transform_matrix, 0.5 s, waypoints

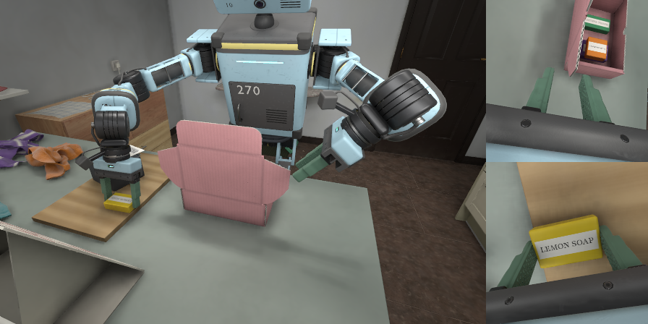R 650 -261 882, 20 1 -98, 4 -100 0, 77. L 620 202 1041, -3 -67 -74, -100 4 1, 34. Base. Camera 1070 211 1305, -83 -25 -49, -28 96 -1
right matrix: 0.978 0.039 0.204 0.650 0.037 -0.999 0.012 -0.261 0.204 -0.004 -0.979 0.882; gripper: 0.077
left matrix: -0.021 -0.999 -0.031 0.620 -0.744 0.036 -0.667 0.202 0.668 0.009 -0.744 1.041; gripper: 0.034
base: 0.000 0.000 0.000

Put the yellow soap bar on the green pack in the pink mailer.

right matrix: 0.978 0.039 0.203 0.650 0.037 -0.999 0.013 -0.261 0.203 -0.005 -0.979 0.935; gripper: 0.076
left matrix: -0.021 -0.999 -0.031 0.620 -0.744 0.036 -0.667 0.202 0.668 0.009 -0.744 1.040
